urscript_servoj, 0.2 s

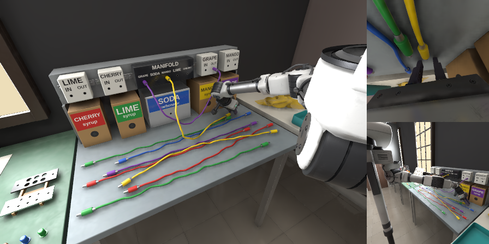R joints 56 85 -109 73 49 -76 104, 839 -347 17, 18 -62 -76, 96 28 0, 26. Torso joints 652. Base. Camera 184 253 499, 77 -34 -54, -43 -90 -5
servoj([0.9814, 1.4870, -1.9098, 1.2818, 0.8599, -1.3281, 1.8179])
rq_move(195)
set_torso([0.652])
set_base([0.000, 0.000, 0.0000])

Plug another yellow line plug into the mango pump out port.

servoj([0.9814, 1.4871, -1.9094, 1.2813, 0.8607, -1.3277, 1.8169])
set_base([0.000, 0.000, 0.0001])
